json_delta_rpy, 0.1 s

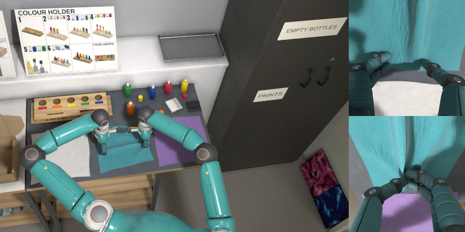R 530 150 33, 0 1 -100, 93 38 0, 0, tips 0 -4 141, 12 6 144, -12 8 144. L 472 325 26, -1 0 -100, -93 -37 1, 56, tips 0 37 146, 12 -35 147, -12 -36 147. Base. Camera -301 22 1526, 56 1 -83, 17 -98 11

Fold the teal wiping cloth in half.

{"left": {"grip": 0.46, "thumb": {"thumb_x": 0.0, "thumb_y": 1.6, "thumb_z": 0.0}, "index": {"index_x": 0.0, "index_y": -1.6, "index_z": 0.0}, "middle": {"middle_x": 0.0, "middle_y": -1.2, "middle_z": -0.2}}}
